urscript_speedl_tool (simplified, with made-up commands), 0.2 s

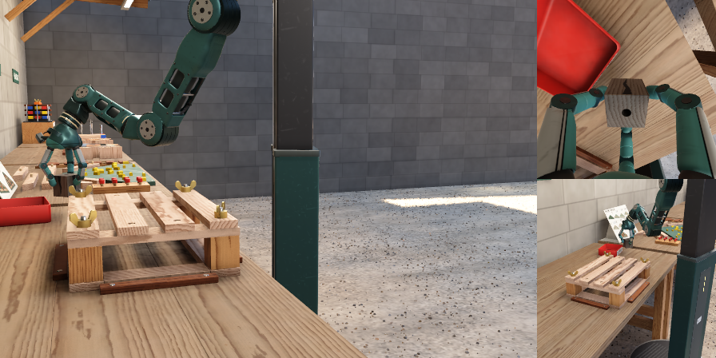R -578 206 1604, 0 100 0, 80 -1 60, 56, tips 0 -37 153, 33 19 152, -29 17 151. Base. Camera 306, 0 13 99, 100 0 0

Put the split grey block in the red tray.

speedl(in_tool([-0.003, -0.228, -0.039, 0.01, 0.01, -0.07]), a=5)
rq_move(184)
set_thumb([0.000, 0.000, 0.000])
set_index([0.000, 0.000, 0.000])
set_middle([0.000, 0.000, 0.000])
set_base([0.000, 0.000, 0.00])
